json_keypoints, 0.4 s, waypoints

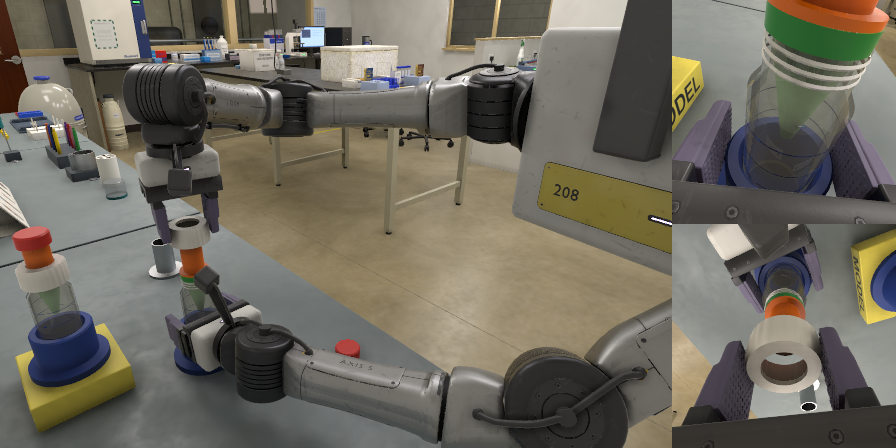R 534 -335 222, 0 0 -100, 100 -4 0, 53. L 535 -340 68, 17 -98 -13, -98 -18 0, 76. Base. Camera 660 234 467, -50 -77 -41, -84 55 -1
{"right": {"points": [534.3, -334.7, 341.9, 497.5, -333.3, 222.0, 570.2, -336.4, 221.8]}, "left": {"points": [513.7, -222.8, 82.9, 487.5, -348.4, 67.8, 581.6, -331.6, 67.6]}, "base": [0.0, 0.0, 0.000]}

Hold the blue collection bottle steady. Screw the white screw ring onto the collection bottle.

{"right": {"points": [535.4, -334.5, 317.6, 500.6, -332.7, 197.8, 568.8, -336.4, 197.4]}, "left": {"points": [513.5, -222.9, 83.0, 492.5, -347.7, 67.9, 576.8, -332.5, 67.6]}, "base": [-0.1, 0.0, 0.000]}
